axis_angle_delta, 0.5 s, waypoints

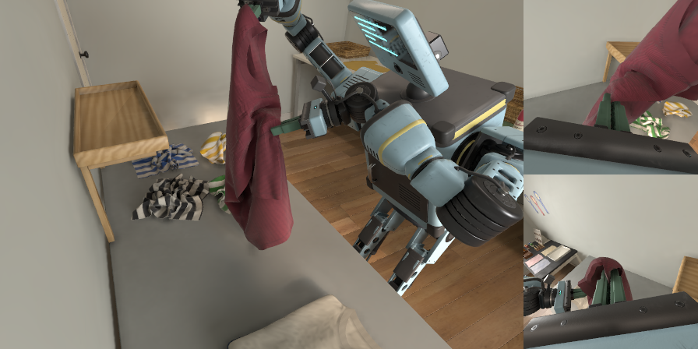R 533 -198 1493, 69 61 -39, 66 -75 0, 3. L 529 -30 1273, 74 -55 -39, -59 -80 1, 3. Base. Camera 870 584 1611, -36 -75 -56, -90 44 0

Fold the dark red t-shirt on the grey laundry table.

right position: -1.4 -0.8 -1.7; rotation: -0.42 0.41 0.81 9.8; gripper: 0.1
left position: -1.4 4.5 5.0; rotation: 0.32 0.33 -0.89 11.4; gripper: 0.0
base: 0.0 0.0 0.0
